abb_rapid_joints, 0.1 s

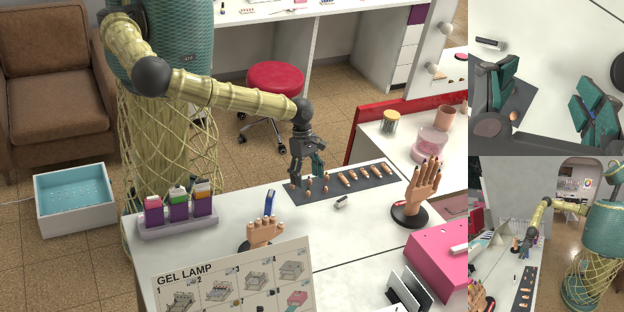R joints 100 11 68 92 77 66 81, 806 148 154, 37 2 -93, 7 -100 0, 80. Torso joints 759. Camera 1765 -725 1258, -66 40 -63, 49 87 5
MoveAbsJ [100.1,11.3,68.4,91.5,77.3,65.8,81.3], vmax, fine, tool0;
g_MoveTo 79.9;
Set_torso [759.3];

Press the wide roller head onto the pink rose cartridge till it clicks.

MoveAbsJ [97.1,5.9,69.2,84.6,76.6,64.1,77.1], vmax, fine, tool0;
